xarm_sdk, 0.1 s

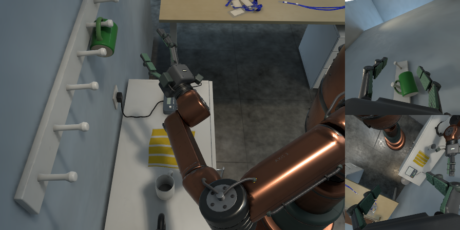R 508 48 1621, 0 0 -100, 0 100 0, 138. L 635 361 1388, 96 -23 19, 28 47 -84, 98. Camera 15 833 2076, 44 -39 -81, -68 -73 -2
right.set_servo_cartesian([508.2, 48.3, 1621.5, -180.0, 0.0, -180.0])
right.set_gripper_position(850)
left.set_servo_cartesian([634.8, 361.0, 1388.1, -77.4, 31.1, -96.8])
left.set_gripper_position(605)

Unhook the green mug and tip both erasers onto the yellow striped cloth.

right.set_servo_cartesian([508.3, 48.2, 1621.4, -180.0, 0.0, -180.0])
left.set_servo_cartesian([650.4, 371.8, 1371.7, -66.5, 24.8, -84.6])
